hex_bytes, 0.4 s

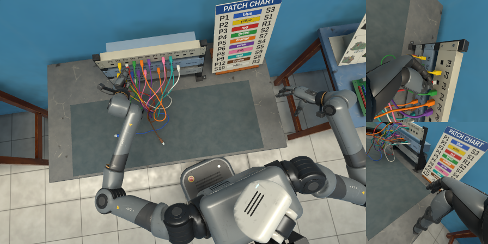R 482 972 297, -24 95 -18, -56 2 83, 96, tips 17 -13 122, 29 106 123, 6 107 125, -18 107 121. L -258 906 429, 31 12 94, 51 -86 -6, 0, tips 19 -38 123, 24 -52 124, 6 -59 126, -14 -43 56. Base. Camera 1196, 0 98 21, 100 0 0

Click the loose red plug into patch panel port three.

8008008008008008000008008008008008008008008008008008008008207F183D800800800FFF800800800800800800800800800800800800800800800
